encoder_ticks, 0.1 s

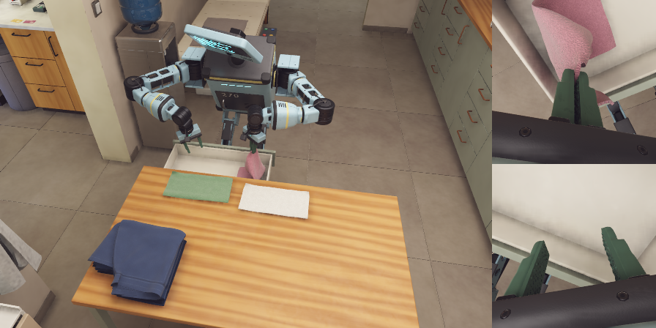R joints 124 50 -98 120 -85 75 -144, 430 -172 824, -8 18 -98, 53 -83 -19, 59. L joints 123 38 -89 117 -88 89 -141, 447 129 869, 0 -3 -100, -64 -77 2, 3. Torso joints 332. Base. Camera 1740 327 2033, -71 -13 -69, -17 98 0
3455,2612,930,3409,1085,2905,414,59,3453,2477,1034,3375,1044,3062,447,3,332,0,0,2048

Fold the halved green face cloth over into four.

3455,2612,930,3409,1085,2905,414,59,3461,2440,1034,3373,1049,3076,488,0,332,0,0,2048
